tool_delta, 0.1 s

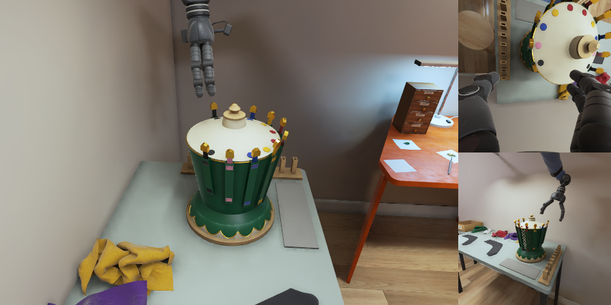R -52 284 812, 14 95 -28, -2 -28 -96, 136, tips 0 -81 177, 15 78 178, -15 79 179. Base. Camera 619, 1 52 85, 100 -3 0

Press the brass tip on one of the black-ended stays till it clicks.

R495501479521492478485t500506499i500489500m500490500
